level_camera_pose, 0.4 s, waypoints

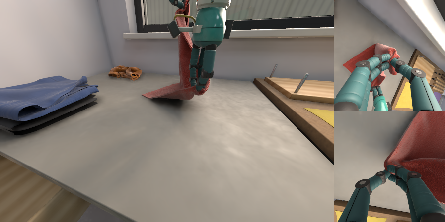R 83 93 285, -1 100 3, -6 -3 100, 0, tips 0 -5 145, 12 2 146, -12 3 145. L 47 -115 490, 35 86 36, 90 -41 10, 0, tips 0 11 146, 12 -6 146, -12 -6 147. Base. Head 14 32. Camera 980, 0 52 85, 100 0 0
R521523321499600503494497600000t500500500i500500500m500500500 L512471373535586536590459510000t500500500i500500500m500500500 B500500500 E500500

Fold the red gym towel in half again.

R525520318498600503469496595000t500529479i500478486m500478487 L507471373537587533588456519000t500467479i500524487m500525486
